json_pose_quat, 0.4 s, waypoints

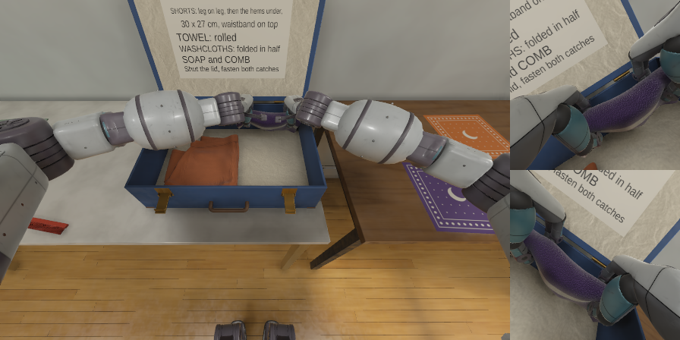R 812 -139 103, 26 0 -97, 96 7 26, 15, tips 23 43 152, 29 77 155, 6 79 153. L 817 31 106, 27 -7 -96, -96 7 -27, 17, tips 22 -43 152, 30 -80 154, 6 -81 154. Base. Head 0 54. Camera 192 0 624, 58 0 -81, 0 -100 0
{"right": {"position": [0.812, -0.139, 0.103], "rotation": [0.095, 0.678, 0.724, 0.088], "gripper": 0.015, "thumb": [0.023, 0.043, 0.152], "index": [0.029, 0.077, 0.155], "middle": [0.006, 0.079, 0.153]}, "left": {"position": [0.817, 0.031, 0.106], "rotation": [0.075, -0.672, 0.727, -0.118], "gripper": 0.017, "thumb": [0.022, -0.043, 0.152], "index": [0.030, -0.080, 0.154], "middle": [0.006, -0.081, 0.154]}, "base": [0.000, 0.000, 0.000], "head": [0.001, 0.950]}

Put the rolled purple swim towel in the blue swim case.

{"right": {"position": [0.800, -0.140, 0.067], "rotation": [0.078, 0.680, 0.726, 0.073], "gripper": 0.001, "thumb": [0.022, 0.051, 0.150], "index": [0.030, 0.069, 0.151], "middle": [0.005, 0.078, 0.153]}, "left": {"position": [0.806, 0.030, 0.071], "rotation": [0.060, -0.675, 0.728, -0.104], "gripper": 0.003, "thumb": [0.023, -0.050, 0.150], "index": [0.029, -0.071, 0.152], "middle": [0.006, -0.080, 0.153]}, "head": [0.001, 0.952]}
